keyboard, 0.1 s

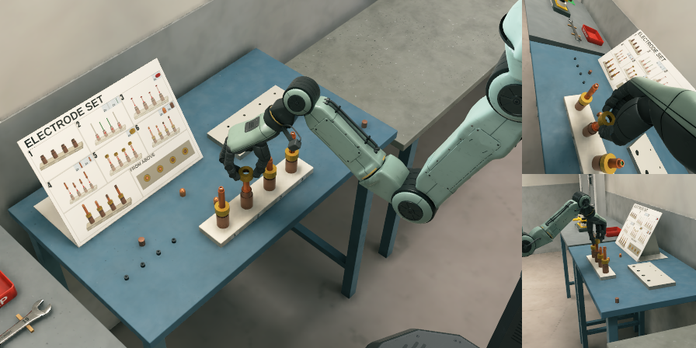R -33 1257 1159, 0 100 0, -100 0 5, 27, tips 20 34 148, 31 79 150, 7 80 149, -14 51 68. Base. Camera 1402, 0 74 68, 100 0 0

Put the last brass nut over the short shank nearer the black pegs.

> f4 q3 x15
